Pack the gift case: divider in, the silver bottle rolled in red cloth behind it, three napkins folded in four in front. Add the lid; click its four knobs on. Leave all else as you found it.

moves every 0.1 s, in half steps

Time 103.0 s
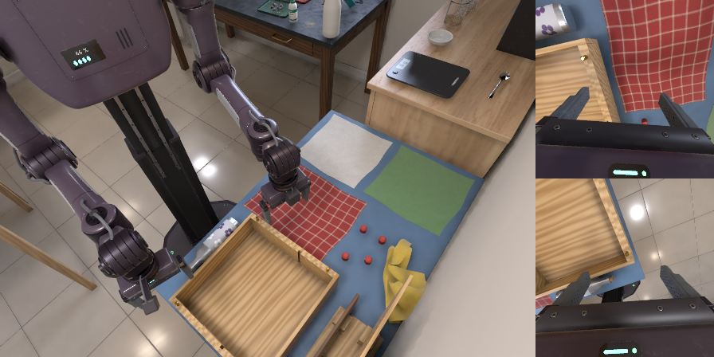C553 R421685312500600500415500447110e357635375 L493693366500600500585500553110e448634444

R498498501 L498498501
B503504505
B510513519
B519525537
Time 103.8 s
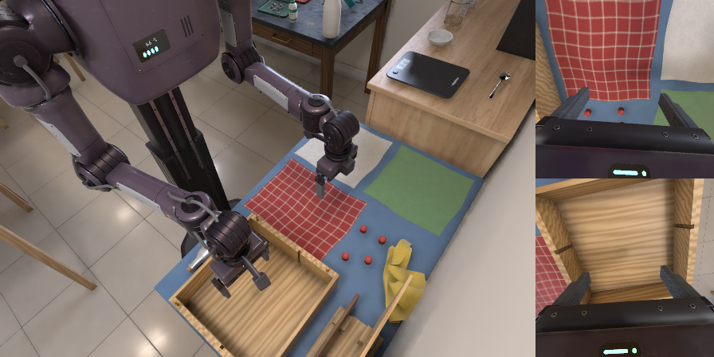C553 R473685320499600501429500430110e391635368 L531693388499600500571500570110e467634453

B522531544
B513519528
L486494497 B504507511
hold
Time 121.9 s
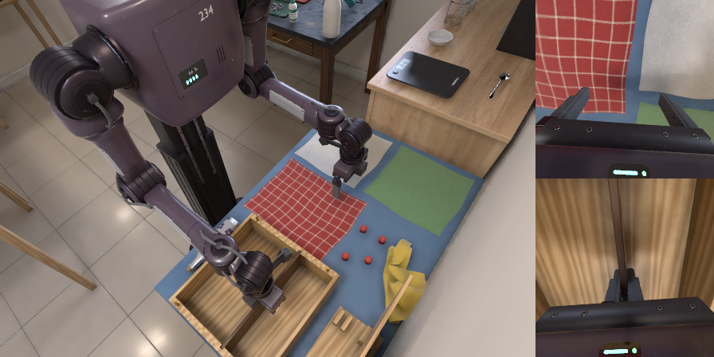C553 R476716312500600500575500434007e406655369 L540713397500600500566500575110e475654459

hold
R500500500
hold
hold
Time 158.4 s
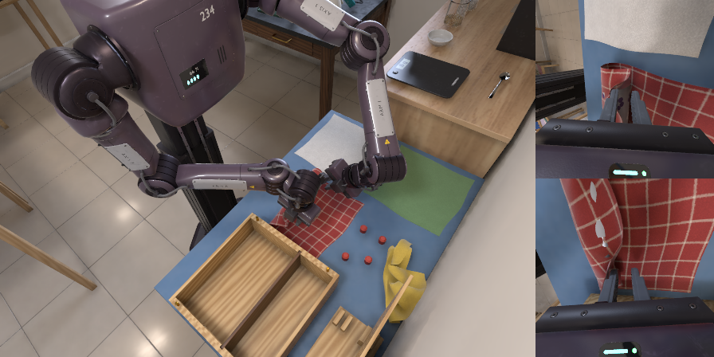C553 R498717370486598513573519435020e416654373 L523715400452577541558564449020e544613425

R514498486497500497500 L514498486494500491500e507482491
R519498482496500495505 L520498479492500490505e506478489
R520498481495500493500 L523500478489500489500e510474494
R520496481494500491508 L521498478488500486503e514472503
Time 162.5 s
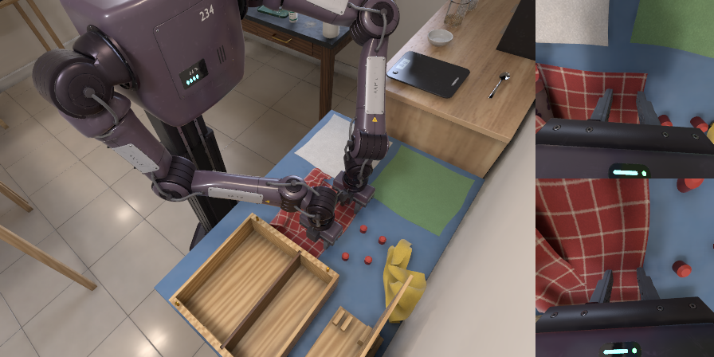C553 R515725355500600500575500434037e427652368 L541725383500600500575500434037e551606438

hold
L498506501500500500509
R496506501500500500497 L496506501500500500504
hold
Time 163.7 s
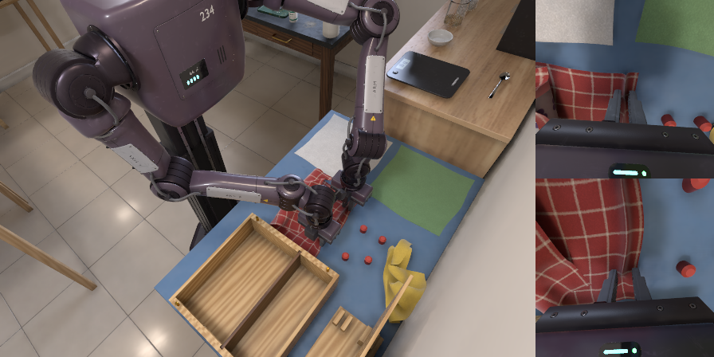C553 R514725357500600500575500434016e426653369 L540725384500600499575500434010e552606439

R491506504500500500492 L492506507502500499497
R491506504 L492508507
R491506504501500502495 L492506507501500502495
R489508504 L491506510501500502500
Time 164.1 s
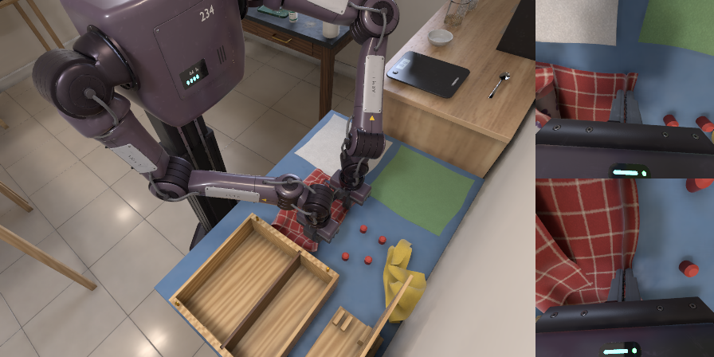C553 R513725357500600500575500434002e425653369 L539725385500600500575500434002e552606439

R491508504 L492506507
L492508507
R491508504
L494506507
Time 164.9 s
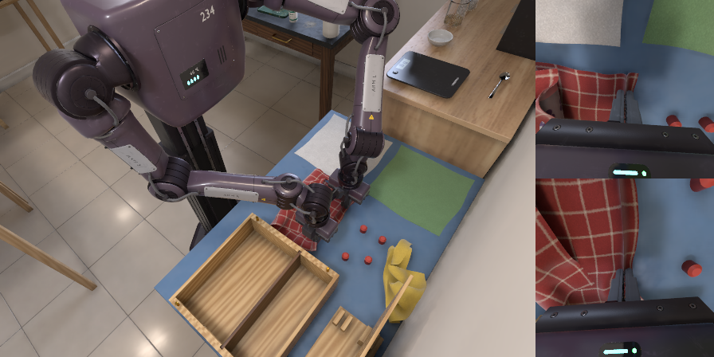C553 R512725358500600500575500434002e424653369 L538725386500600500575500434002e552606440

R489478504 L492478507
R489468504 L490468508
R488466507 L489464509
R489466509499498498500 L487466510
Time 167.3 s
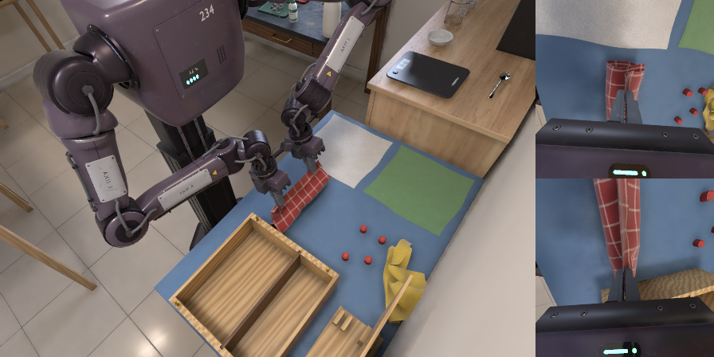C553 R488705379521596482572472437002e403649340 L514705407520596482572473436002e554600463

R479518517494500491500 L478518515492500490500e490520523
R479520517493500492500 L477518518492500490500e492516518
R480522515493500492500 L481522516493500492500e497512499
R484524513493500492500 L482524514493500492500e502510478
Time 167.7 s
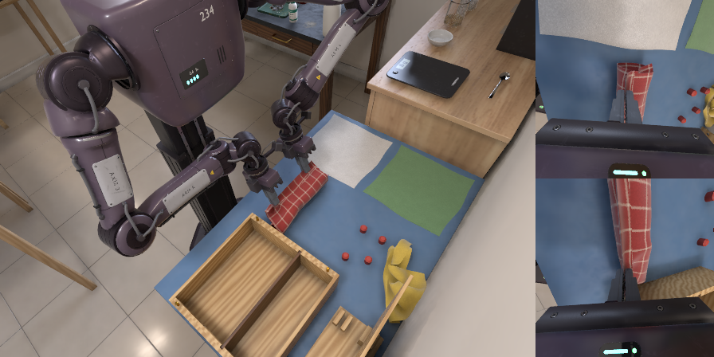C553 R484711383528593476570463439002e410646332 L509711411527593477570464439002e552604465

R483526511495500493500 L485524510493500492500e500514463
R484526509495500493500 L487526512493500494500e497520465
R488522507 L489522509496500495500e493524481
R491516506497500499500 L491516506e492520497
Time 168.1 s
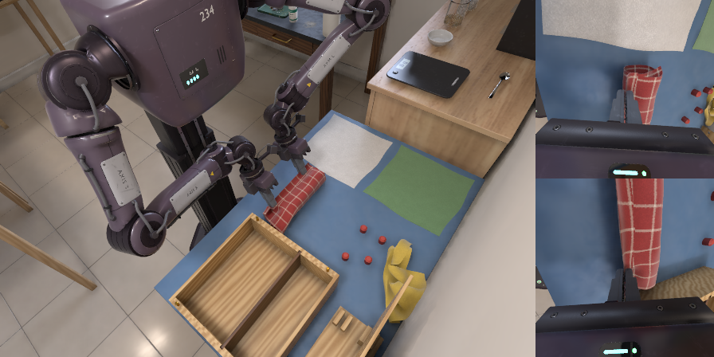C553 R482716384531591473568459440002e416644330 L507716413531591473569459440002e552608459

L495508504499500498500e494512502
Le497504503
R497500499
hold
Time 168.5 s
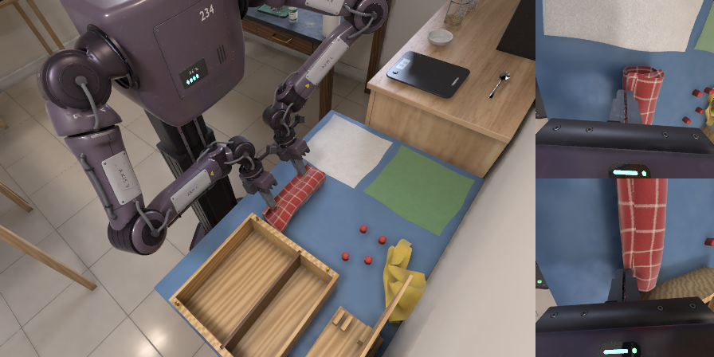C553 R481717385531591472568459440002e416644331 L507717414531591473568459440002e551610459

hold
R497498499500500500518 L496498501500500500518
hold
L498500501
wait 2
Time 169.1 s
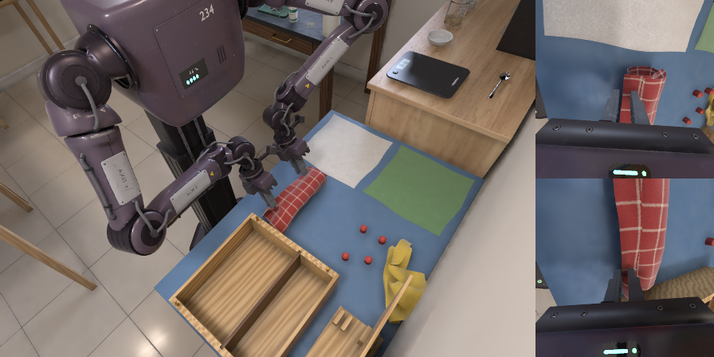C553 R481717385531591473568459440016e416644331 L507717414531591473569459440020e551610459

hold
R496500501
R493502505 L493500503e497506508
R489502509503500501503 L487504510501500502503e495510515
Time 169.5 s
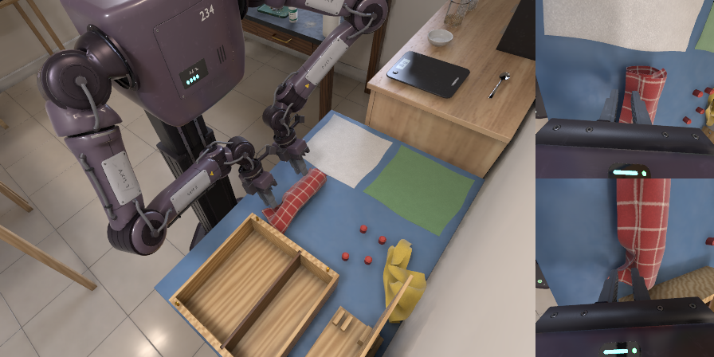C553 R481717385531591473568459440020e417644331 L506717414531591473569459440020e551610460

R483506516503500503500 L483506516503500503500e492512523
R480504519504500505508 L480504519504502505507e488510535
R485494521507500508500 L486494525506502509500e488496561
R492480523511500511513 L497480529509500511512e486480588
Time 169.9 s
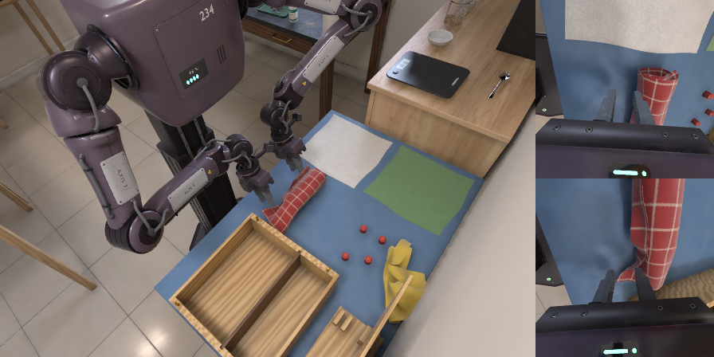C553 R478717389527593476570464438031e413646333 L503717418527593476570464438027e549612468

R499466524512500513500 L509466533512498514500e478464610
R508458520512500514510 L521458535513498516503e475452603
R518462517512500514500 L529460536512492514500e483452570
R525472514512500513506 L533466534510486513500e491454542
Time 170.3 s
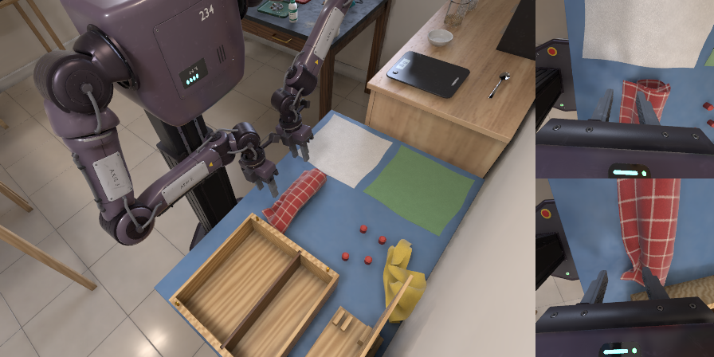C553 R480710394517598485573478436054e405650342 L508709426517598485575478438036e544602489

R532484509511500511500 L536476531510480513500e495464530
R537490507508500510506 L540482529510474513500e496470523
R539492506508500510500 L540484529507472512500
R540492508508500510506 L539484527506472510500
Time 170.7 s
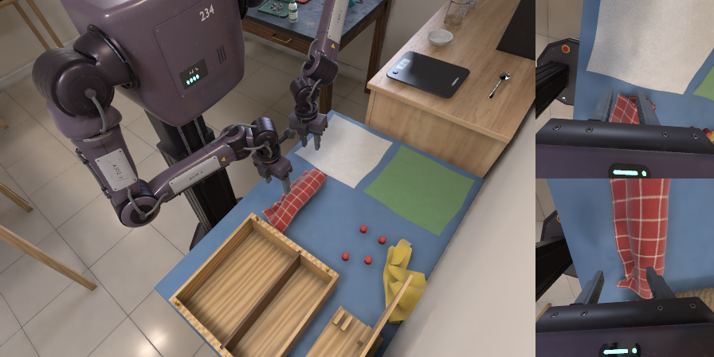C553 R488707395508599493575489434066e406654355 L517705432508599493587489452036e542594495

R540492508508500510500 L537484528506474510500
R537492507507500508504 L536482526506474510500
R530496505507500506500 L535484523506472509500
R525498503 L533484517505470507500
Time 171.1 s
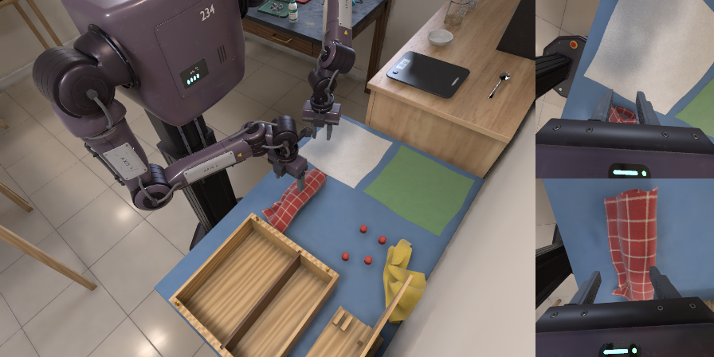C553 R497706397501600499575499434076e412655366 L526701438501600499596498471036e540589500

R520500501503500501500 L528486515503470503500
R515502500 L522486511500472500500
R512506502 L522486511500470500500
R513504499 L522486511500470500500
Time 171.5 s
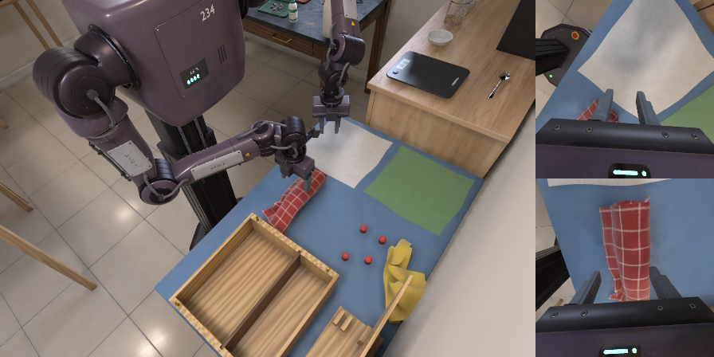C553 R501707397500600500575500434076e416654368 L532698441500600500600500494036e538586502

R513504499 L521488509500472500500
R511504500500500500503 L520490507500476500500
R508502499 L513492506500482500500
R504500499 L506494504500490500500
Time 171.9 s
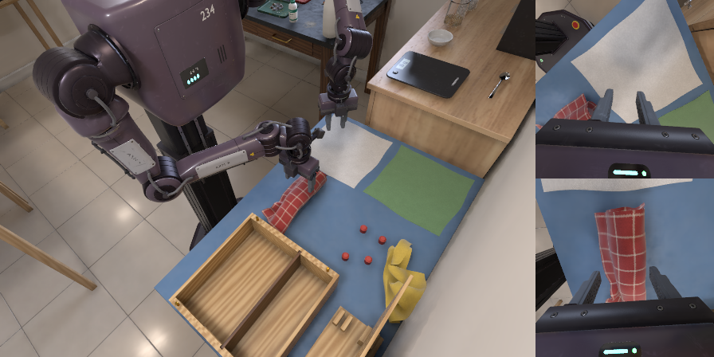C553 R504708397500600500575500434076e418654370 L536696443500600500599500513036e536584504

L500496500500496500500
R498498501499500498503
hold
R497500499
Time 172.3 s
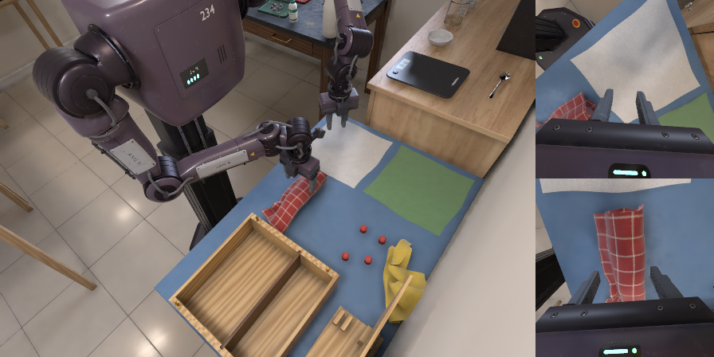C553 R504708397501600500575500434079e418654370 L537696443499600500599501515036e536584505

hold
hold
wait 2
R497506499
R499518498
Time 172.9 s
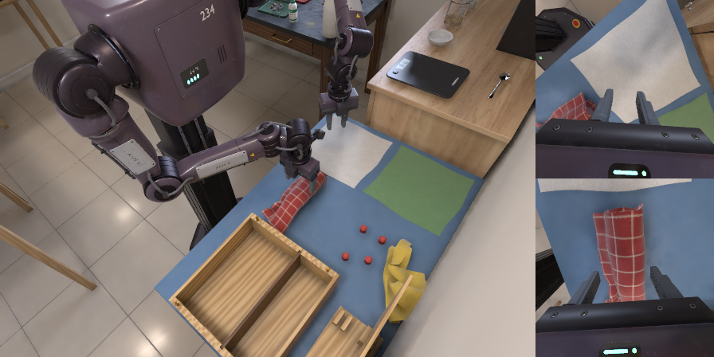C553 R504709397500600500575500434079e418654370 L537696443499600500599501515036e536584505

R503530497
R504538494
R502536495
R499532498
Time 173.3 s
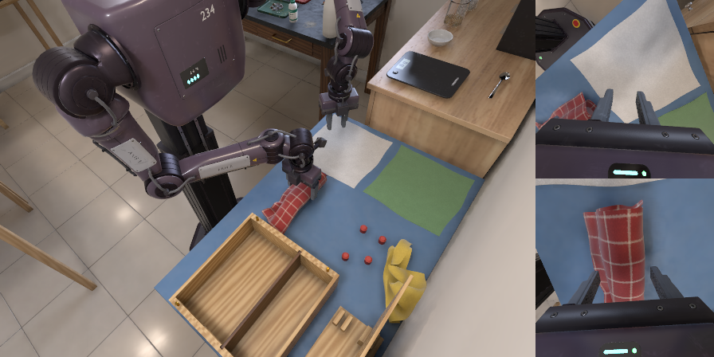C553 R506717396500600500575500434079e419654372 L537696443499600500599501515036e536584505

R497528499
R497526499
R498520501
R498512501
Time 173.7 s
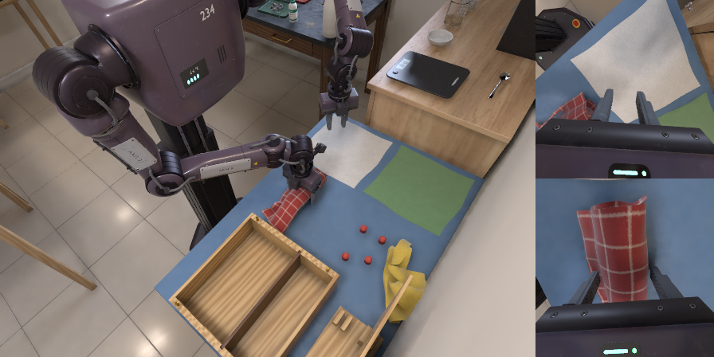C553 R505722396500600500575500434079e419654373 L537696443499600500599501514036e536584505

hold
hold
hold
R497500499500500500481
hold
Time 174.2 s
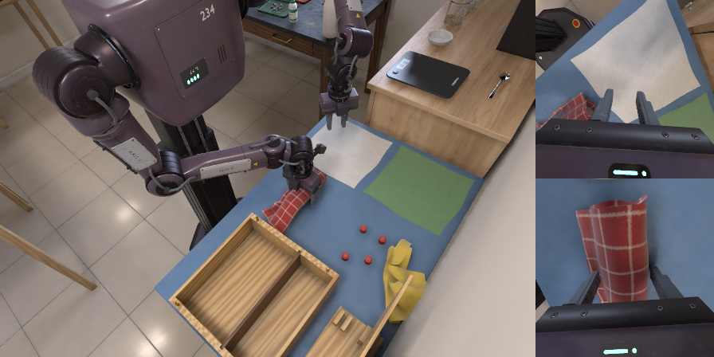C553 R505723396500600500575500434079e419654374 L537696443499600500599501515036e536584505

hold
R498498501
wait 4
R497498499500500500490
R497498499500500500490
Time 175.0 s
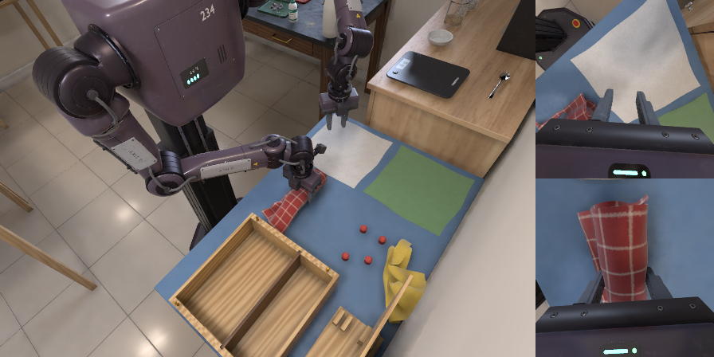C553 R505723396500600500575500434060e419654374 L537696443499600500599501515036e536584505

R498500501500500500490
R498500501500500500490
R497498499500500500490
R497498499500500500490
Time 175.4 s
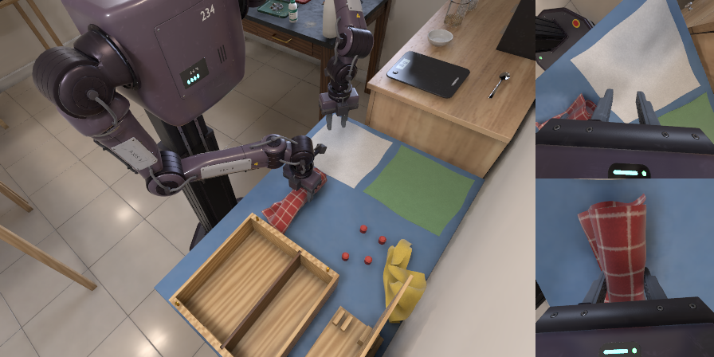C553 R506723396500600500575500434050e419654374 L537696443499600500599501514036e536584505

R497500499500500500490
hold
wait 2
R498492501
R498482501
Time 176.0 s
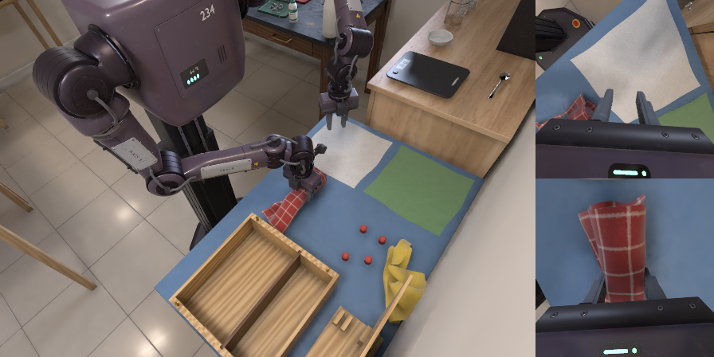C553 R506723396500600500575500434049e419654374 L537696443499600500599501515036e536584505

R497468499
R497456499
R497448499
R497446499
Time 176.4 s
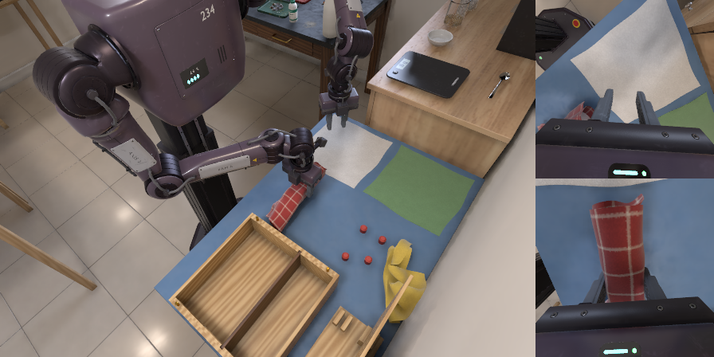C553 R506714396500600500575500434049e419654371 L537696443499600500599501514036e536584505

R499446496
R499444496
R501440491
R501438487
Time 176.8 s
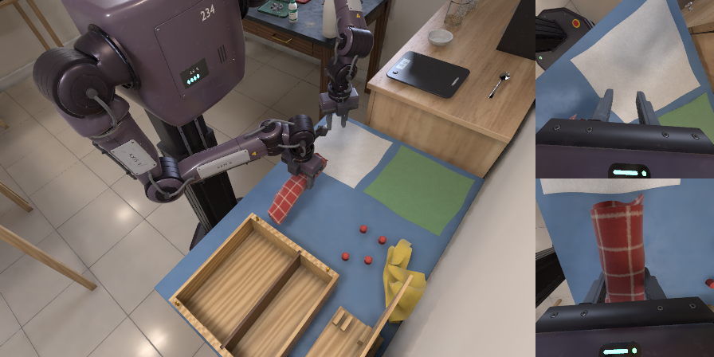C553 R506702395500600500575500434049e420654369 L537696443499600500599501515036e536584505

R501436480e518496480
R500440474
R497454460
R492470449
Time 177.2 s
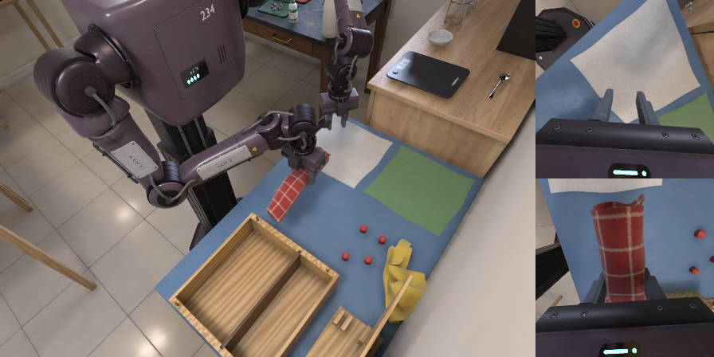C553 R506690388500600500575500434049e421653364 L537696443499600500599501515036e536584505

R488484438
R485494431
R482498429
R482498429
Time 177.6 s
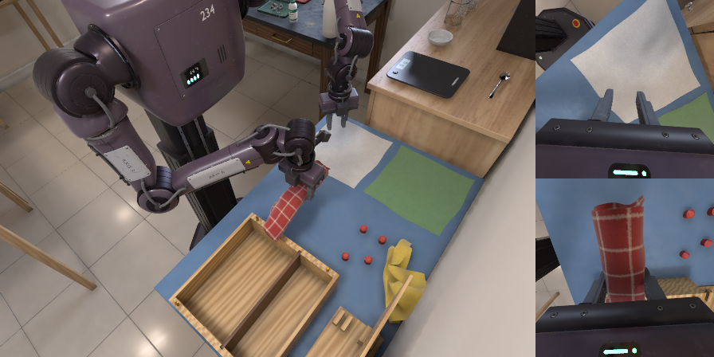C553 R504688374500600500575500434049e417654362 L537696443499600500599501514036e536584505

R484498429
R484498429
R484498429
R482498429
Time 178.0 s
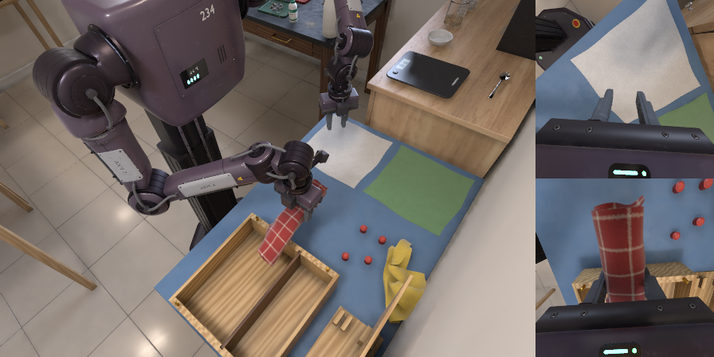C553 R501688358500600500575500434049e413654361 L537696443499600500599501515036e536584505

R484498429
R484498429
R484498429
R482498429e502500488
